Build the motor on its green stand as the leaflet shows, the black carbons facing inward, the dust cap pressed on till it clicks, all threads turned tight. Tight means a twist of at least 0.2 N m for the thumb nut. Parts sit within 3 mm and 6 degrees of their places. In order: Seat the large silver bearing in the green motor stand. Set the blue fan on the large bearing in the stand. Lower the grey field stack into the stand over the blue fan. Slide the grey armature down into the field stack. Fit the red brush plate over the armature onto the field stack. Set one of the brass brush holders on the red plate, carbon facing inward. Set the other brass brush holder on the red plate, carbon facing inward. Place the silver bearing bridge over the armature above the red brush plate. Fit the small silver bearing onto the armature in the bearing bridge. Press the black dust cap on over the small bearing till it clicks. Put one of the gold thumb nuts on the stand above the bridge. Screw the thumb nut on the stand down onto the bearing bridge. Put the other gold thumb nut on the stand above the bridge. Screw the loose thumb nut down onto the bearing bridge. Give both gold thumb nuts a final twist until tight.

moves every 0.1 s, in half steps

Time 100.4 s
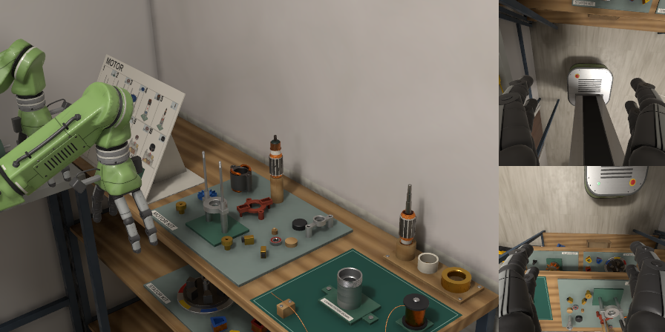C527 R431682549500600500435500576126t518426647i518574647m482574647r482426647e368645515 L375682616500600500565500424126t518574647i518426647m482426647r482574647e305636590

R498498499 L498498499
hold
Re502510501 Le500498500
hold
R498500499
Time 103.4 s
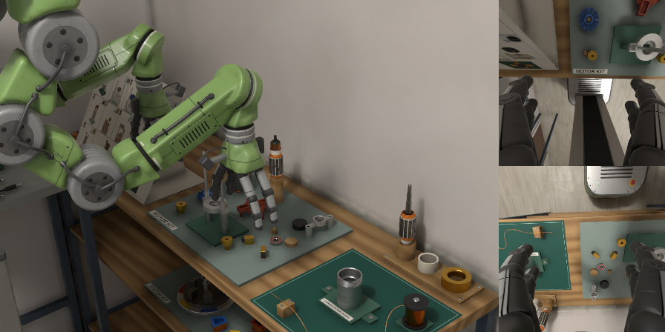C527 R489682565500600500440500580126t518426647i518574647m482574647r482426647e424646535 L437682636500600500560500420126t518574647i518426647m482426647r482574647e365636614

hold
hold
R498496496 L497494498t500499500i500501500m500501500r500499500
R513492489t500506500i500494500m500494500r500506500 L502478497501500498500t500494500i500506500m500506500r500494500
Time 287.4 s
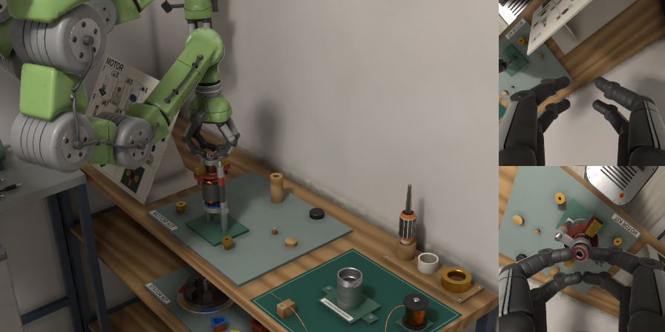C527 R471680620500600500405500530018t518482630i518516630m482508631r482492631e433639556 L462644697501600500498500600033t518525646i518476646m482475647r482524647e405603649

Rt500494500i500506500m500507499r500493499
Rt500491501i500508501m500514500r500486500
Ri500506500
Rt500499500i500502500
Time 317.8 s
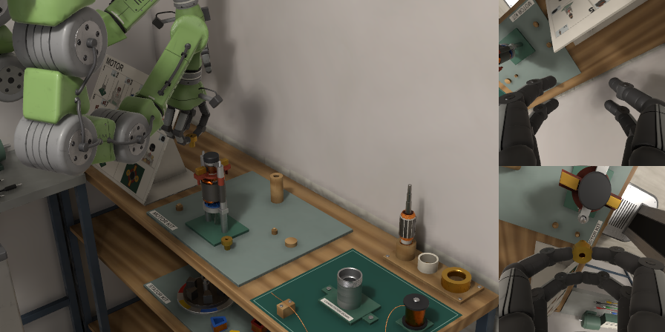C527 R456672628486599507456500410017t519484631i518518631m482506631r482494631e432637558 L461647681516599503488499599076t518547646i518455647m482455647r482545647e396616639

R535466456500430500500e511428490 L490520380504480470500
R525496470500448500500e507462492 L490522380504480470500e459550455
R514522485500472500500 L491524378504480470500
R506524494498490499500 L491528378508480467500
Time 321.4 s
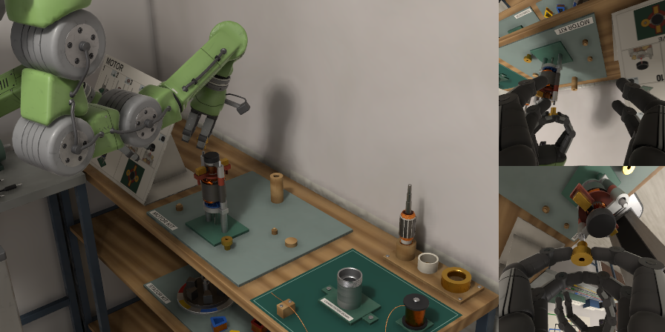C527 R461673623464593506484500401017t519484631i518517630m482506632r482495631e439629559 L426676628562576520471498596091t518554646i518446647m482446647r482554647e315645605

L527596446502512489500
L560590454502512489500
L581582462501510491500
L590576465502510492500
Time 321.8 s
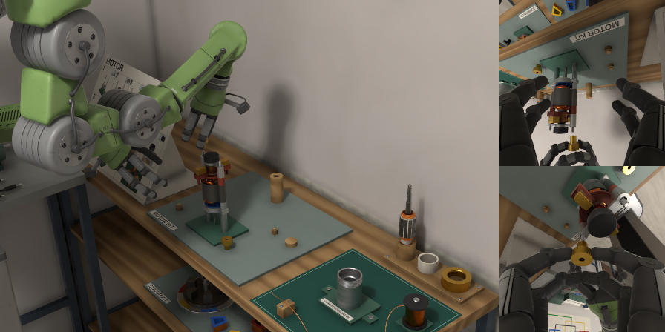C527 R461673624464593506484500401017t519484631i518517630m482506632r482495631e438629559 L438694620568571516479499598092t518554646i518446647m482446647r482554647e317651616

L590570470502510492500
L582564472502508492500
L566550479501506494500
Re500498500 L549538485500506496500e545528494
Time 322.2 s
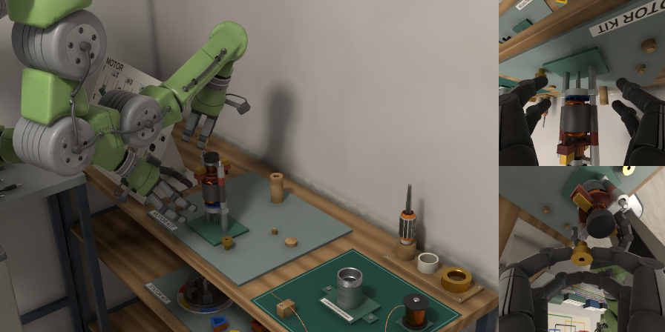C527 R461673623464593506484500401017t519484631i518517630m482506632r482495631e438629559 L454707614573568513484498599092t518554646i518446647m482446647r482554647e331659617

Ri500486493 L541530494
L538530502
L543532507
L544538508
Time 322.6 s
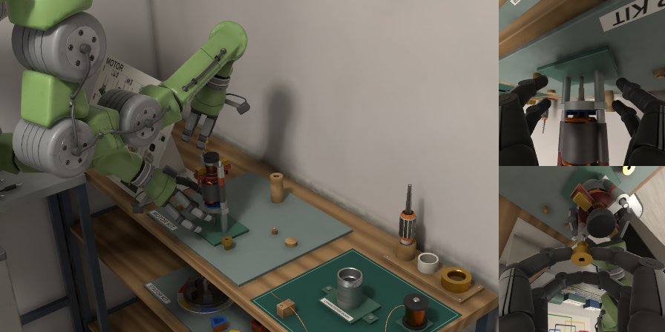C527 R461673623464593506484500401017t519484631i518517630m482506632r482495631e438629559 L463714615573567512485499599092t518554646i518446647m482446647r482554647e340663615

L538538506
L526532504
L509524501
L497526501
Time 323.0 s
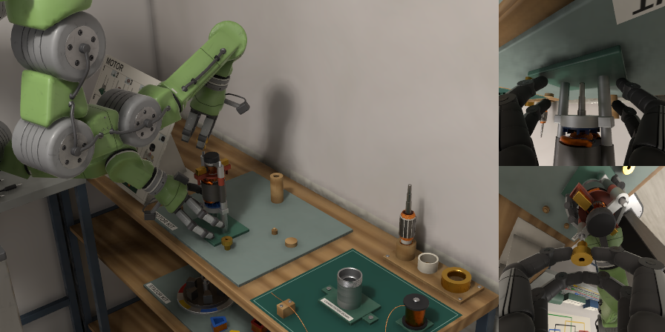C527 R461672623464593506484500401017t519484631i518517630m482506632r482495631e438629559 L468718615574566510486500599091t518554646i518447646m482446647r482554647e346665614

L495526501
L495526501
L495526501i500499502
hold
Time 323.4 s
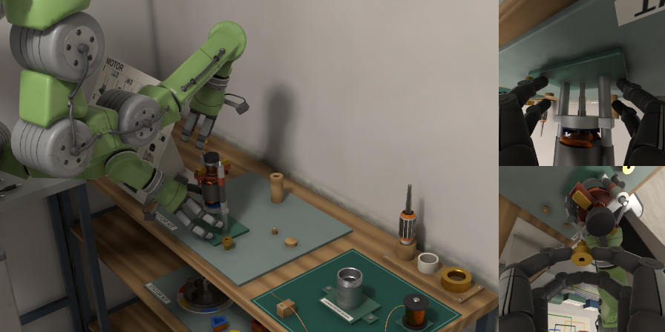C527 R460673623464593506484500401017t519484631i518517630m482506632r482495631e438629559 L468718615574566510485501599092t518555646i518447646m482446647r482554647e346665614

Lt501500501
Li500498502
Lt502499501
R504502500
Lt502499500i500497501
hold
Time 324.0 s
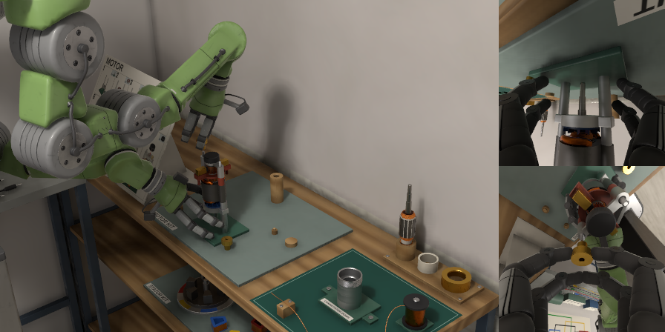C527 R460673623465593506484500401017t519484631i518517630m482506632r482495631e439629559 L468718615574566510486501599091t518555647i518447647m482446647r482554647e346665614

hold
R504504500 Lt502498500
R505510499 Li500496501
R505514499
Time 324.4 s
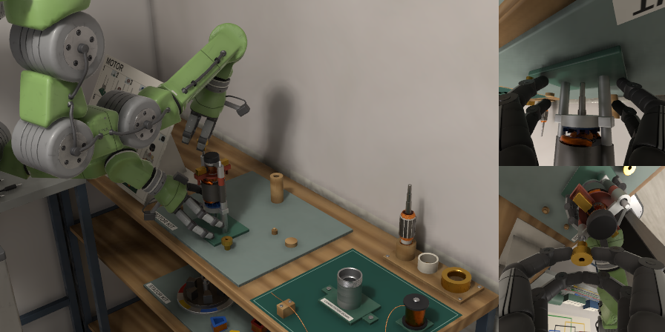C527 R461674623464593506484500401017t519484631i518517630m482506632r482495631e439629559 L468718615574566510486501599091t519554647i518447647m482446647r482554647e346665614

R503512499
R503512499
R503512499 Li500496501
hold
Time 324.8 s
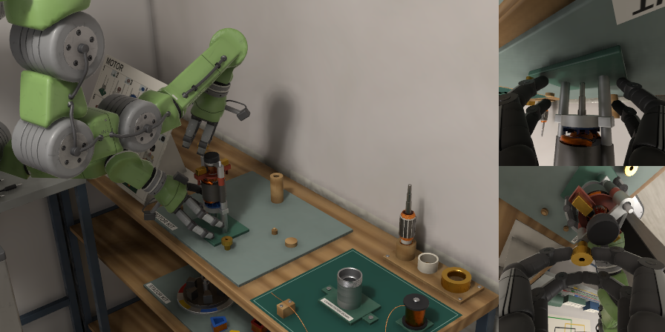C527 R461677623465593506484500401017t519484631i518518630m482506632r482495631e439631559 L468718615574566510486500599091t519554647i518447647m482446647r482554647e346665614

Lt501498500i500495501
hold
hold
R506500506500544500500t500511494i500480488m500481486r500518486
R508500510500588500500t500513492i500478486m500479484r500520484
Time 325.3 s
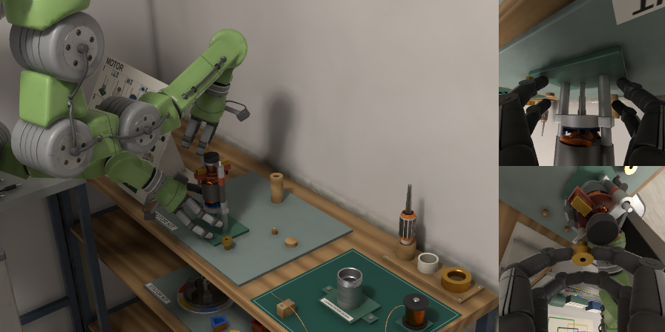C527 R461677624466593509474500403017t519485631i518518630m482506632r482495631e438634558 L468718615574566510486501599091t519554646i518447647m482446647r482554647e346665614

R511500509502610501500t499512493i500477486 Li500494501
R514500508501612503500
R515500506499612502500
R513500505499604502500t500510494i500483490m500484489r500515489 Lt501497501
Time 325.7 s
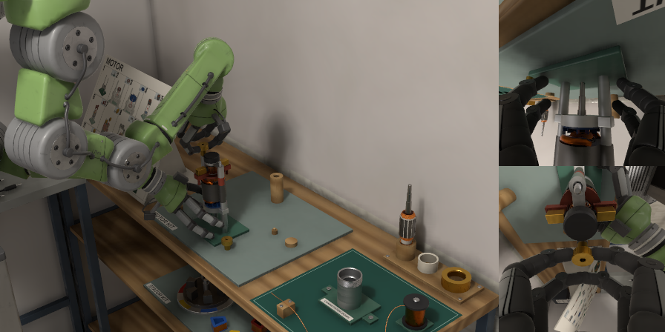C527 R463677626483593531413500451017t518485631i518517630m482505631r482495630e432648550 L468718615575566510486501599091t519554646i518447647m482446647r482554647e346665614

R510500503502566501500t500503498i500493497m500494497r500506497
R506500501502526501500t501500500i500500501m500500501r500500501 Li500493500
Rt500499500i500501500m500501500r500499500
Rt500499499i500502499m500501499r500499499
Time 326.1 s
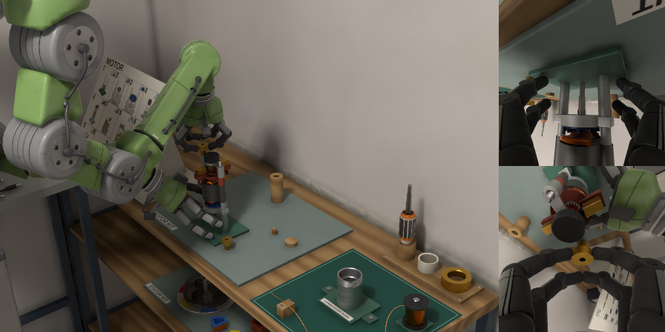C527 R465676627493593536402500479020t518483631i518519631m482507632r482494632e430651548 L468718615574566510486501599091t519554647i518447647m482446647r482554647e346665614

R503502499499500502500t500498500i500502500m500502499r500498499
Rt500495499i500505500m500506499r500494499 Lt501498500
Rt501489500i500510500m500516499r500484499
Rt501493500i500508500r500485500
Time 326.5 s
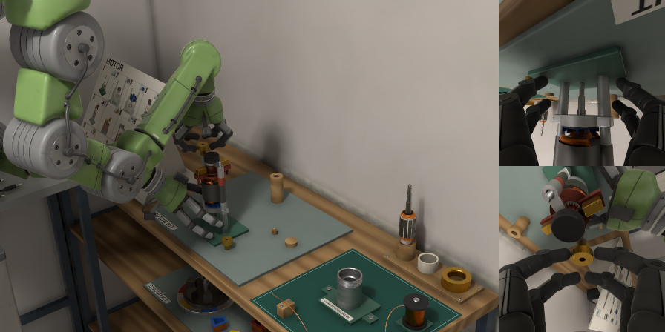C527 R464676627492593536402500479030t518477631i518524631m482513631r482488630e430651548 L468718615574566510486501599091t518554647i518446647m482446647r482554647e346665614

Rt500498500i500503500 Li500493500
Rt500503500i500499500
Ri500496500
Ri500496500
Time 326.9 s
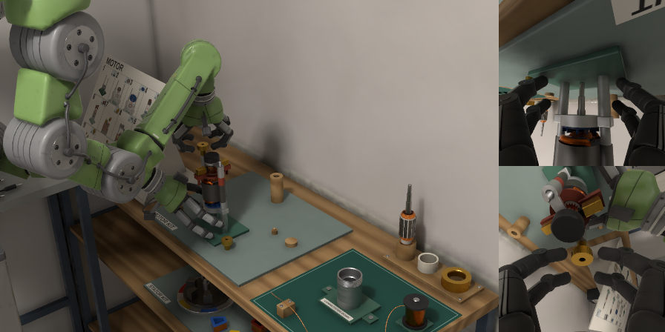C527 R464676627492593536402500479034t518476631i518526630m482523630r482477631e430651548 L468718615574566510486501599091t518554647i518446647m482446647r482554647e346665614

Li500493499
R503502499497494498500 Lt501499500
R497502501477468491500
R491500504462442486500
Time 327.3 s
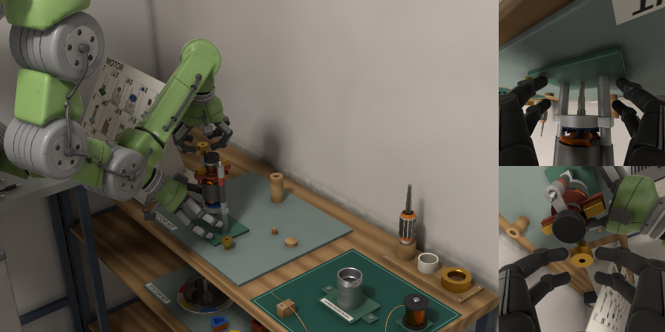C527 R464677626492595529405501470031t519476631i518524630m482524630r482477631e431649550 L468718615574566511486500599092t518554646i518446646m482446647r482554647e346665614

R492498505469454489500
R497498501487480495500
Li500493501
hold
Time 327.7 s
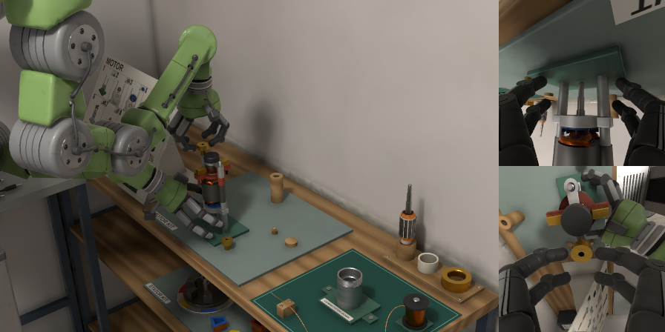C527 R463676627492599514413500451031t519476631i518523630m482524630r482477631e433643556 L468718616574566511485500599092t518553646i518445646m482446647r482554647e346665614

R504502498 Li500494501
hold
R501502498500478500500 Lt501499500
R497502493500436500500
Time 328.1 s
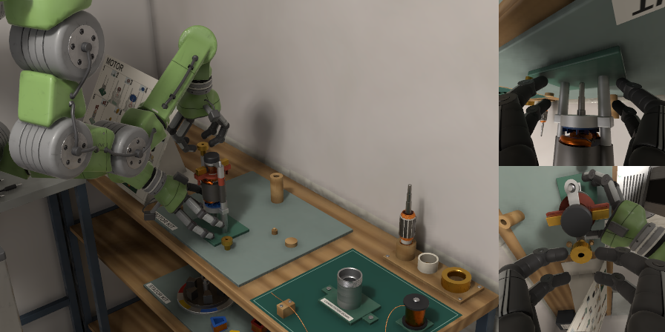C527 R463677626492599513416500446031t519476631i518523630m482524630r482477631e433642556 L468718615574566510486501599092t518554646i518446646m482446647r482554647e346665614

R493500489500404500500
R494500487502394501500 Li500493501
R496500484500392500500
R499502483500392500500
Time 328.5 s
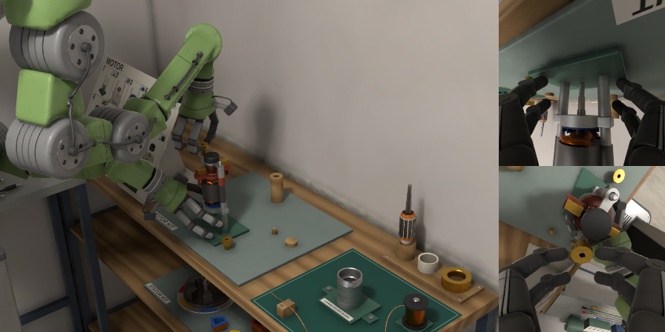C527 R461677624485599505473500404031t519476631i518523630m482524630r482477631e433635556 L468718615574566510486501599091t518554646i518446647m482446647r482554647e346665614

R503500483500392500500
R506500482500392500500e503472511
R509500485500392500500e503484511 Lt501500501
R511502486500392500500e501490510
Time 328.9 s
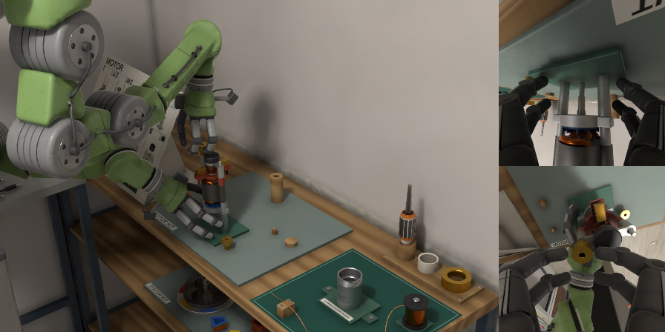C527 R461677620486599492548500412031t519476631i518523630m482524630r482477631e434628558 L468718615574566510486501599091t518554646i518446647m482446647r482554647e346665614

R514502488500392500500t500504500i500495500m500495500r500505500e499490506
R516502489500392500500e496488502 Li500492500e502506501
R514500492500414500500t500504500i500495500r500505500 Lt502500500
R509500496499456502500t500503500i500495500m500495500r500505500
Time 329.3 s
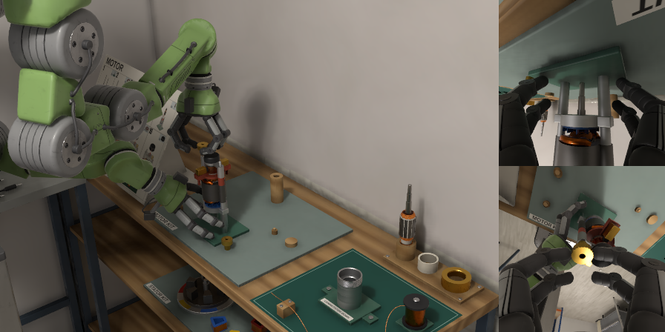C527 R463677618495599485594500466023t519480631i518520631m482519630r482481631e433626559 L468718615574566510486501599091t518554647i518446647m482446647r482554647e346665614

R502500501500512500500t500503500i500501500m500496500
R495502504500566500500t500503500 Li500492499
R490502508502598501500t500499499i500498499m500499500
R492502509502610501500t500504497i500489495m500492496r500508495
